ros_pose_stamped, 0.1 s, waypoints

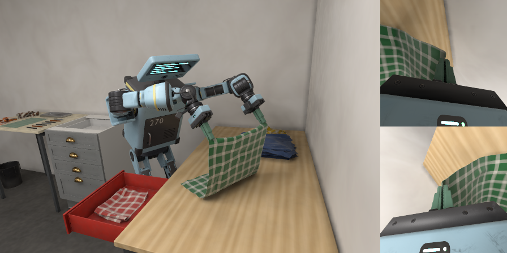R 703 -127 1129, 65 0 -76, -76 -1 -65, 2. L 702 206 1129, 65 0 -76, 76 0 65, 2. Base. Camera 1383 -716 1448, -78 56 -29, 60 80 -5
right_pose: {position: {x: 0.7025, y: -0.1269, z: 1.1290}, orientation: {x: -0.666, y: 0.662, z: -0.243, w: 0.244}}
right_gripper: {position: 0.0024}
left_pose: {position: {x: 0.7024, y: 0.2061, z: 1.1290}, orientation: {x: 0.663, y: 0.665, z: 0.243, w: 0.245}}
left_gripper: {position: 0.0024}
base: {forward: 0.0000, left: 0.0000, turn_left: 0.000}

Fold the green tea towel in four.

right_pose: {position: {x: 0.7305, y: -0.1228, z: 1.0990}, orientation: {x: -0.665, y: 0.660, z: -0.246, w: 0.247}}
right_gripper: {position: 0.0011}
left_pose: {position: {x: 0.7304, y: 0.2102, z: 1.0990}, orientation: {x: 0.654, y: 0.656, z: 0.266, w: 0.267}}
left_gripper: {position: 0.0000}
